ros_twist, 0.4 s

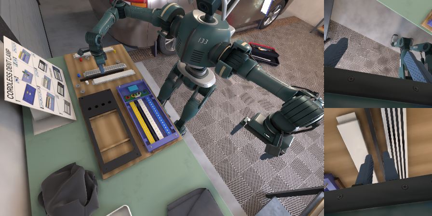R 458 -364 886, 0 0 -100, -26 -97 0, 20. L 352 479 1101, 0 0 -100, 0 -100 0, 110. Base. Camera 748 365 1564, -47 -34 -82, -71 69 12

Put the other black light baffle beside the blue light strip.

right_twist: {linear: {x: -0.001, y: -0.001, z: -0.010}, angular: {x: 0.00, y: 0.00, z: 0.00}}
right_gripper: {position: 0.020}
left_twist: {linear: {x: 0.000, y: 0.000, z: 0.000}, angular: {x: 0.00, y: 0.00, z: 0.00}}
left_gripper: {position: 0.110}
cmd_vel: {linear: {x: 0.000, y: 0.000}, angular: {z: 0.000}}
